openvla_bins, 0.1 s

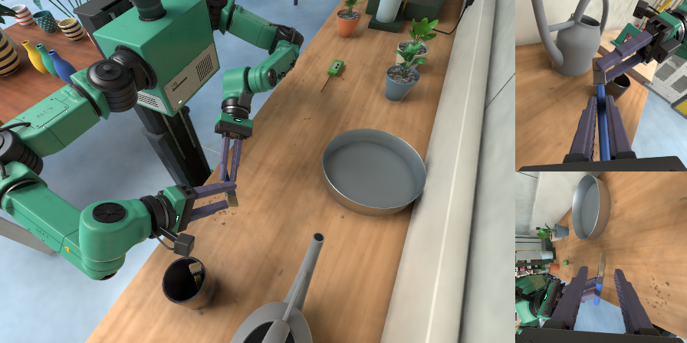R -65 50 545, 66 -14 74, -34 82 46, 40. L -67 10 591, -10 98 -17, -91 -16 -39, 13. Camera 1584, -8 -57 -82

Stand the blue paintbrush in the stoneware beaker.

129 128 128 128 128 128 127 128 128 128 128 128 128 0
